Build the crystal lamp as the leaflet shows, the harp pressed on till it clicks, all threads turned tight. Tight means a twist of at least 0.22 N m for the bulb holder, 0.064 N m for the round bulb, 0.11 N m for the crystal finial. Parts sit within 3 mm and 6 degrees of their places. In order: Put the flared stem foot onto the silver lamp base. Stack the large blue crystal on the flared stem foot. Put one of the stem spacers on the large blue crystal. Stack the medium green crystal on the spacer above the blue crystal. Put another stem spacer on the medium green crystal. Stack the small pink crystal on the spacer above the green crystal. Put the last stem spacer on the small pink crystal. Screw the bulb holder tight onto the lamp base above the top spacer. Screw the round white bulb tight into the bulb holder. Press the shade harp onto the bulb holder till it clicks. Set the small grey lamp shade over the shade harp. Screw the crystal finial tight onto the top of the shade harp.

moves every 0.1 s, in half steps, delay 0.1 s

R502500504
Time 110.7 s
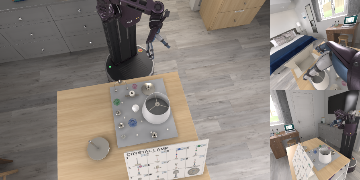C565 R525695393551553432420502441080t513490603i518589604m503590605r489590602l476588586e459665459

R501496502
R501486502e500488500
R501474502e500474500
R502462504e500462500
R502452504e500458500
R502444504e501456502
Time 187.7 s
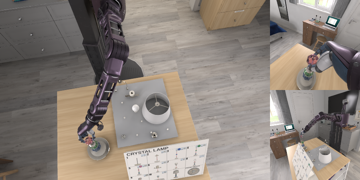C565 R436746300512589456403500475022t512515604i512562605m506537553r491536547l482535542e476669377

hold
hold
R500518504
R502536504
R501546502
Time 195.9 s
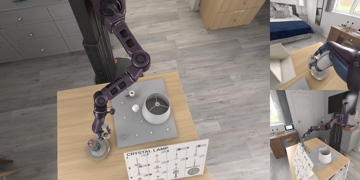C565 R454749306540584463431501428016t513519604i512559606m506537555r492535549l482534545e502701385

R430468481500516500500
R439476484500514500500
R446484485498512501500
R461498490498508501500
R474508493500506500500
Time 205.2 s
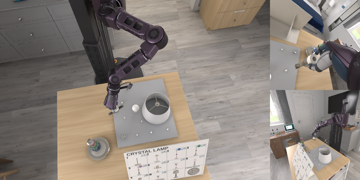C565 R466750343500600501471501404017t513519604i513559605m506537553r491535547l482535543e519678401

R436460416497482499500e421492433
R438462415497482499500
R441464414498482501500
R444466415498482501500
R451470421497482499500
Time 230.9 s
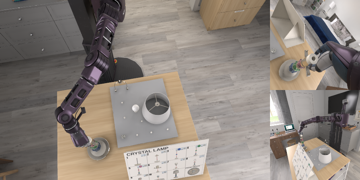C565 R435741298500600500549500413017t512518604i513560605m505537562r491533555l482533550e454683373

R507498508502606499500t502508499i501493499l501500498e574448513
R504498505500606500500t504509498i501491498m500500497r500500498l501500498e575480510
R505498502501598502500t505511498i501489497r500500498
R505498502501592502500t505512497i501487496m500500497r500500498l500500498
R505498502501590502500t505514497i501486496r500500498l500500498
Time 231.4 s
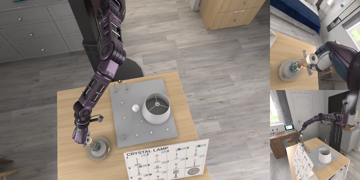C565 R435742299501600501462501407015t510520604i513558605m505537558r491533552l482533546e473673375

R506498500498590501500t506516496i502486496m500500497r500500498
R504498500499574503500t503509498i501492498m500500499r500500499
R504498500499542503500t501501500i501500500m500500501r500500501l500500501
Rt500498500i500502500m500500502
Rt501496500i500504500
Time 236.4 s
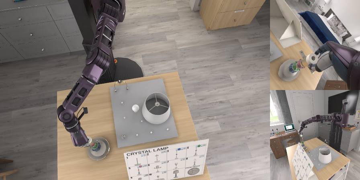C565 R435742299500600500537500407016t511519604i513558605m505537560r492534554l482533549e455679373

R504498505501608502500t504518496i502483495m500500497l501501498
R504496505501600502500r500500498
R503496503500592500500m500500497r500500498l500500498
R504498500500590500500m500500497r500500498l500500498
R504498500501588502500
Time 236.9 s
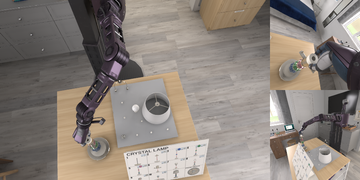C565 R435742299501600500451501413015t510520604i513558605m505537556r492534551l483533546e476675375

R503498501499580503500t504512497i501489497m500500499
R503498501499548503500t501503500i500498500m500500501r500500501l500500501
Rt501499500i500502500m500500502
R503498501500504500500t501497500i500504500
R501498502t502496500i501504500
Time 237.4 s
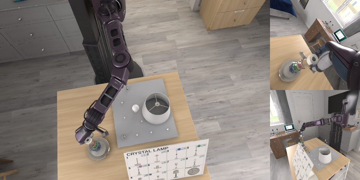C565 R435742299500600500418500443018t509518604i513560605m505537556r492534551l482533546e482688375

Rt501497500i500503500
Rt501498500m500500502r500500501l500500501
R502498504500490500500t501499500m500500504r500500503
R502498504500458500500t502500500i500501500m500500504l500500502
R501498502500428500500m500500503r499500503e481434501
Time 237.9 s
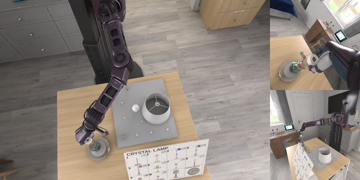C565 R436742299500600500421500439023t511514604i513563605m505536559r492533553l482533547e482688375

R500496504500414500500m500500502
R498498505500410500500l500500501
R498500505498408501500m500500501r500500501l500500501
R501502502498400501500
R503500501498392501500t500505500i499496500l501499501
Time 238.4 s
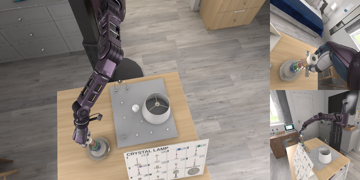C565 R435742299501600500487500401023t512514604i513564605m505536562r491533555l482533549e470671375

R501498502498390501500
R502498504500402500500t500505500i500496500
R504502505500440500500t500501500i500499500
R505502507500486500500t500507499i501493499m500500499r500501499
R504496505500544500500t501513497i502486497m500500497r500500497l500500498
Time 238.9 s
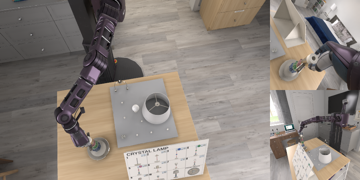C565 R435742299500600500557500418018t512518605i512561605m505536562r492533556l482533550e452683373

R504496505501588502500t502517495i503483495
R505498507503606501500i502484495m500500497l501500498
R504498505501608502500t504518495i502482495m500500497r500500498l501500498
R503496503501600502500r500500498
R503496503498594501500m500500497r500500498l500500498
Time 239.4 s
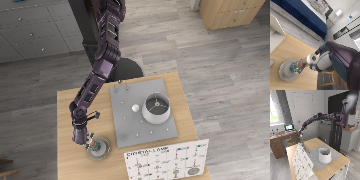C565 R435742299500600501482501402015t511520604i513559605m506537558r492533552l483533547e467671375

R504496500498588501500r500500498l500500498
R504496500500588500500
R503498501501582502500t504513497i501488497m500500499
R503498501501554502500t502504499i500497499m500500501l500500501
Rt501499500i500502500r500500501
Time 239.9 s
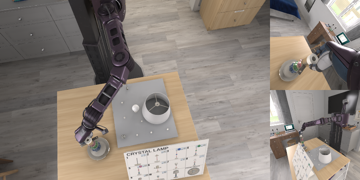C565 R435742300500600500420500440015t510519604i513558605m506537555r492533550l482533545e482686375

Rt501497500i500504500
R501496502t501496500i500504500
hold
Rt501498500
R499498503500492500500m500500503r500500502l500500501
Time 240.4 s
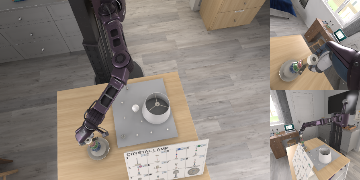C565 R435742299500600500418500443022t511515604i513563605m506537556r492533551l482533546e482688375

R501498502500462500500t502499500m500500504
R502498504500430500500m500500505l500500501
R502498504498416501500r500500502l500500501e459420499
R500498504498412501500l500500501
R498500505500408500500m500500501l500500501
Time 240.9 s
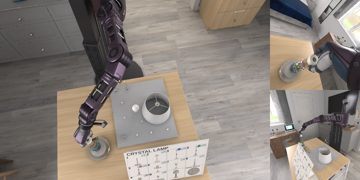C565 R436742299500600500454500411023t512514604i513564605m506536561r492533553l482533547e479678375

R499500503500400500500r500501501l501500501
R501500502500392500500t500505500i500496500r500501501l501500502
R503498501498392501500
R503498503498398501500i500496500
R504500505500434500500t500499500i499500500l500500501
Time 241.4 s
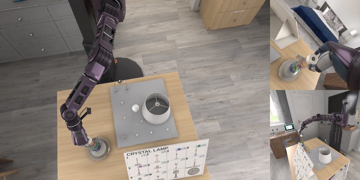C565 R435741299500600500541500409019t513517604i513561605m506536562r492534555l483533549e458675374

R505502507500480500500t500506499i500494499m500500499l500501500
R502498506500540500500t501512498i502487497m500500497r500500498l500500498e535468501
R502496506500586500500t501515497i502484496
R507498506500606500500t502514497m500500497r500500497l500500498
R507498506501608502500t504514496i502486496m500500497l501500498
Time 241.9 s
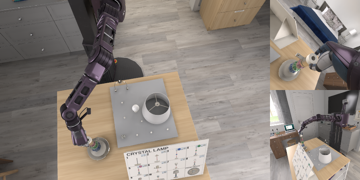C565 R435742299500600500522500403014t510520604i513558605m506536559r492534553l482533548e459676373

R506498504501602502500t505517496i502483496r500500498
R505498502500594500500i502483495m500500497r500500498l500500498
R507496501500590500500t506517496r500500498l500500498
R507498501500588500500
R504498500499584503500t505513497i502488497m500500499r500500499
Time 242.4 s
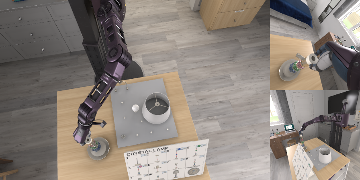C565 R435742300501600501447501415014t510520604i512557605m506536556r492534551l482533546e478678375

R504498500499556503500t502505499i501496499
Rt500499500i500501500m500500501r500500501l500500501
Rt501497500i500503500
Rt502495500i500505500
hold
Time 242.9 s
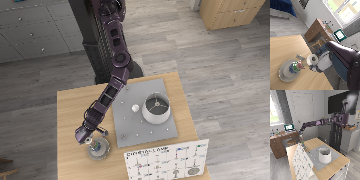C565 R435742299500600500418500443018t508517604i512560605m506536556r492534551l482533546e482689375

hold
R502498504500464500500m500500502r500500501l500500501
R502498504500426500500t501500500i500501500m500500504r500500503l500500502e485434500
R500496504500412500500t502500500m500500505l500500503
R498498505500410500500r499500503
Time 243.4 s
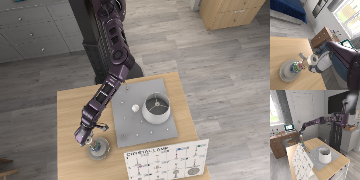C565 R436742299500600500441500419023t510514604i512563605m506536559r492533553l482533547e481682375

R497500503500408500500m500500503
R501502502500400500500l500500501
R501500502498392501500t501505500i500496500r500500501l500500501
R501498502498390501500
R501498502498400501500i501495500
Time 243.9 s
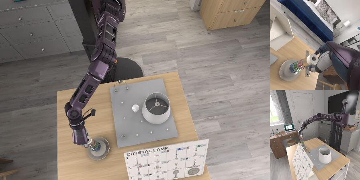C565 R435742299500600500524500403020t512516604i512562605m506536562r491533555l482533550e462673374

R504500505500436500500t500499500i500498500
R507502506500480500500t500504499i501496499m500500499
R504498505500540500500t501511498i502489498m500500498r500500498l500500498
R504496505500584500500t501509499i501492499m500500497l501500498
R506496509503606501500t501507499i500494499r500500497
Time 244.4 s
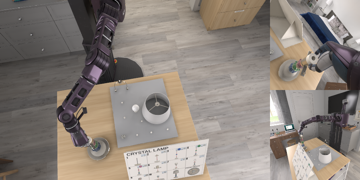C565 R435742299500600500540500409016t511518604i514558605m506536561r492533555l482533549e455680373

R505498507503608501500t503509498i500493498m500500497l501501498
R505498502501602502500t504510498i501490497m500500497r500500498
R505498502499594503500t505512498i502488497r500500498l500500498
R505496502498590501500t505514497i502487497m500500497r500500498l500500498
R504496500498590501500t505516496i502486496r500500498
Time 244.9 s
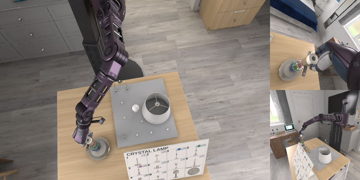C565 R435742300500600501454501411015t511519604i513558605m506536557r492533551l482533546e475675375

R504498500499584503500t504512497i501489497
R504498500499554503500t501504499i500497499m500500501r500500501
R502498499501524502500t500499500i500502500l500500501
Rt501497500i501504500
Rm500500501
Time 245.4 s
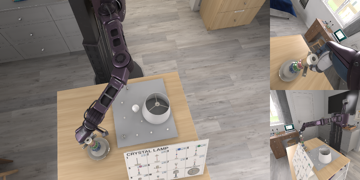C565 R435742299500600500418500443018t509517604i512559605m506536556r492533551l482534545e482689375

Ri500502500
hold
R502496504500494500500
R502498504500462500500
R502498504499430498500e486436502
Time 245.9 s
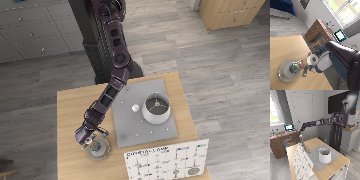C565 R436742299500600501420500440021t511515604i513562605m506536557r492533551l482534546e482688375

R500498504498414501500m500500501r500500501l500500501
R498498505498412501500t501499500i500501500m500500502
R497500503500408500500m500500503r500500502l500499502
R501502502500400500500i500502501m500500503l501499502
R503500501500392500500t501505501i500496501m499500504r500500503l501499503
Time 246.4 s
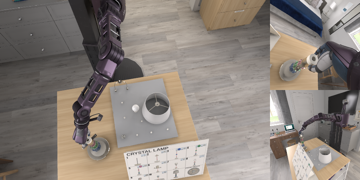C565 R435742299501600500477500403022t511515604i513562605m506536559r492533552l482533547e471672375

R503498501498388501500
R502498504498398501500i500495500
R505500507500436500500t501501500
R505502507500484500500t501508498i501491498m500501499r500501499l500501499
R503498503500546500500t501515496i502484495m501500497r500500498l500500498
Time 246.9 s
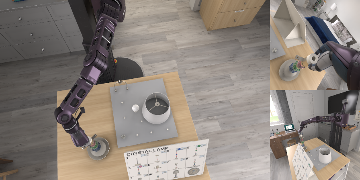C565 R435742299500600500558500418018t513518605i513560606m505536562r492533555l482532550e452683373

R504498505500588500500t501518495i503481494r500500497
R505498507501604502500m500500497l501500498
R504498505503606501500t503518495m500500497r500500498l501500498
R504496505501600502500t505517496r500500498
R503496503498594501500m500500497r500500498l500500498
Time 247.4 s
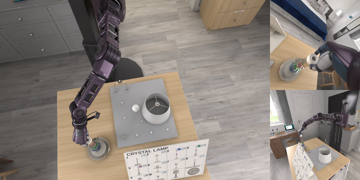C565 R435742299501600501483501402015t510520604i514558605m505536558r492533552l483533547e467672375

R503496503498590501500
R503496503500592500500t506518495m500500497r500500498l500500498
R503498501501582502500t504512497i500489497m500500499l500500499
R503498501501550502500t501503500i500497500m500500501r500500501l500500501
R503496501501520502500t500499500i500502500
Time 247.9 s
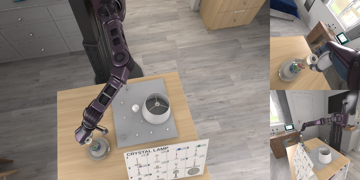C565 R435742300501600500423501437015t510519604i514558605m505536555r492533550l482533545e482687375

Rt500497500i501504500
R501498502t501496500i501504500
hold
Ri500501500m500500502r500500501l500500501
R500498504500488500500t502499500i499501500m500500504r500500502
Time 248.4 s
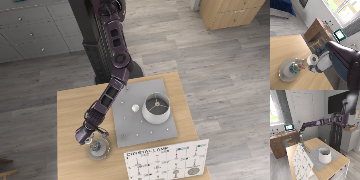C565 R435742299500600501417500444022t510515604i514562605m505536556r492533551l482533546e482689375

R501498502500456500500t502500500m500500505l500500502
R502498504500424500500t502500500i499501500r500500502l500500502e481430501
R500498504498412501500i499501500m500500502l500500502
R498498505500410500500m500500501r500500502
R497500503500408500500l500500501
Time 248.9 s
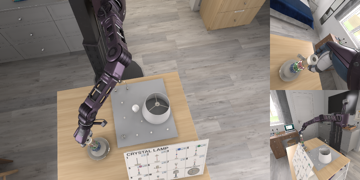C565 R436742299500600500457500410023t512514604i513563605m505536561r492533554l482533549e478677375

R501500502500400500500
R503500501498392501500t501505500i500495500
R503498501498388501500
R502500504500404500500t500505500i500495500
R505502507502446499500t500501500i500498500
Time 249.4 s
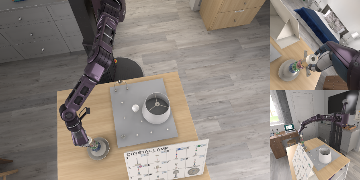C565 R435741299500600500546500411018t513517604i513560605m505536562r492533555l482533550e457677373

R505500507500498500500t500507499i501492498m500500499r499501499
R502496506500556500500t501513497i502485496m500500497r500500498l501500498
R505496507500592500500t502517496i503482495r500500497
R505498507501606502500m500500497
R504498505501606502500t504518496i502482495m500500497r500500498l501500498
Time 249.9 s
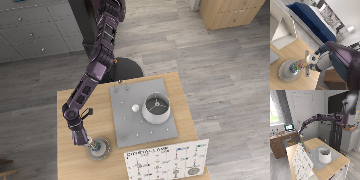C565 R435742299500600500516500401015t511520604i514559605m505536559r492533553l483533548e460675374

R504496505500598500500r500500498
R503496503500592500500m500500497r500500498l500500498
R503498501500590500500
R503498501501590502500t505516495i502483495m500500498r500500498l500500498
R503498501499576503500t503509498i501490498r500500499l500500499
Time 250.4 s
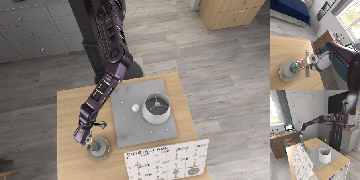C565 R435742299501600500436501423015t511520605i513558605m505536555r492533550l482533546e479679375

R503498501499544503500t500501500i500499500m500500501r500500501l500500501
Rt500499500i500502500
Rt501497500i500504500
Rt501496500i500505500
hold
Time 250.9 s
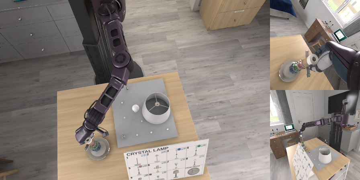C565 R435742299500600500418500443019t510517605i513561605m505536556r492533551l482533546e482689375

Rt501497500i500502500m500500502r500500501l500500501
R500498504500484500500t501499500m500500504r500500502
R501498502500448500500t502500500m500500505l500500501
R501496502500420500500m500500504r500500502l500500501e475428502
R500496504500412500500l500500501
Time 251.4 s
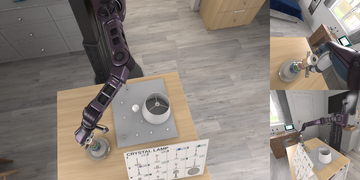C565 R436742299500600500434500425023t512514604i513564605m505536560r492533553l482533547e482685375

R498500505500412500500l500500501
R499502503500408500500m500500501r499500501l500500501
R501500502500398500500l500500501
R501498502498390501500t500505500i500495500r500501502l500500502
R501498502498388501500r500501501
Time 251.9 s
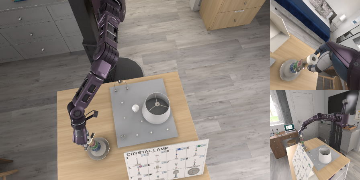C565 R435742299500600501512501401023t512514605i513564605m505536562r491533554l482533549e465672374

R504500505498412501500t500505500i500495500
R506502509500454500500t500502500
R502498506500512500500t501507498i501492498m500500499r500500499l501500499
R502496504500566500500t501513497i502485496m500500497r500500497l501500498e543442504
R505498507500596500500t501511498i502487497
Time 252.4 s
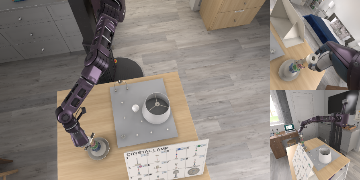C565 R435742299500600500547500412016t512519604i513559605m505536562r492534555l482533550e454681373

R507498508502606499500t502512497i501488497m500500497l501500498
R507498506503604501500t504513497i501487497m500500497r500500498l501500498
R505498502501596502500t506514496i502484495r500500498
R505496502499592503500m500500497r500500498l500500498
R505496502498590501500t506517496i502482495r500500498l500500498
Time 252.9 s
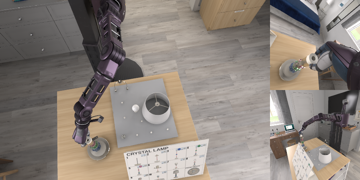C565 R435742299501600501461501408014t510520604i513558605m506536557r492534551l483533547e472673375

R506498500500592500500i502484496m500500498
R504498500501572502500t503508498i501493498m500500499
R504498500499536503500t500500499i501501500m500500501r500500501l500500501
Rt501498500i501503500m500500502
Rt501497500i500504500
